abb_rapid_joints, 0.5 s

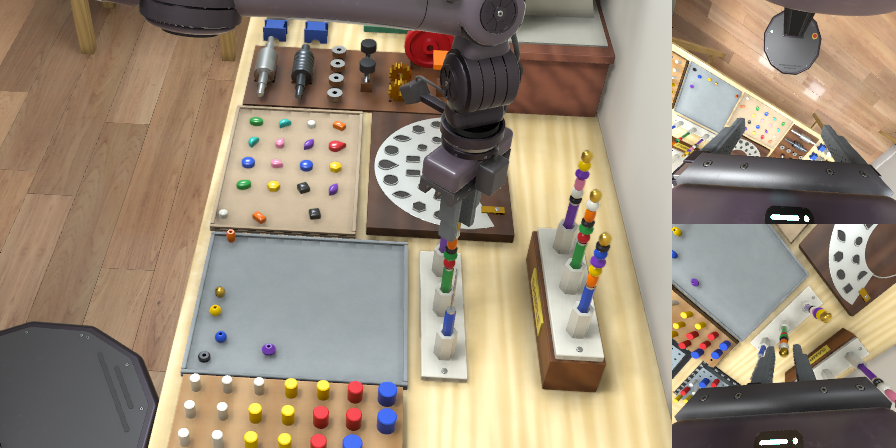R joints 92 45 -114 38 -77 18 151, 569 -517 166, 0 0 -100, 92 39 0, 25. L joints 155 7 -109 116 -46 53 -150, 304 -53 413, 0 0 -100, 0 100 0, 110. Torso joints 856. Base. Camera 85 -1170 922, 32 65 -69, 90 -43 2
T_ROB_R: MoveAbsJ [92.4,45.3,-113.7,37.9,-77.4,18.2,151.2], vmax, fine, tool0;
T_ROB_R: g_MoveTo 25.4;
T_ROB_L: MoveAbsJ [155.3,6.9,-108.6,115.8,-46.0,53.0,-150.1], vmax, fine, tool0;
T_ROB_L: g_MoveTo 110.0;
Set_torso [855.5];
Set_base [0.0,0.0,0.0];

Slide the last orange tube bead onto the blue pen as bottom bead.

T_ROB_R: MoveAbsJ [96.7,52.8,-111.3,53.1,-79.4,12.6,150.8], vmax, fine, tool0;
T_ROB_L: MoveAbsJ [155.4,6.9,-108.5,115.8,-46.0,53.1,-150.1], vmax, fine, tool0;
Set_base [-0.1,0.0,0.0];
